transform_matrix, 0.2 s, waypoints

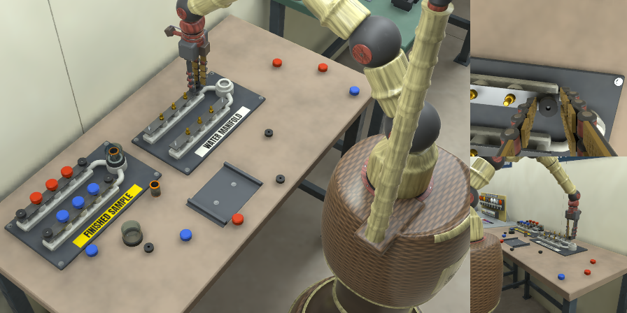R 721 45 958, 0 0 -100, 26 -96 0, 34. Base. Camera -358 1042 2297, 44 -48 -76, -74 -67 0
matrix: 0.965 0.263 -0.001 0.721 0.263 -0.965 0.002 0.045 -0.001 -0.002 -1.000 0.958; gripper: 0.034
base: 0.000 0.000 0.000

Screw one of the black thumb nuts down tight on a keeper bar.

matrix: 0.964 0.264 0.000 0.720 0.264 -0.964 0.002 0.046 0.000 -0.002 -1.000 0.960
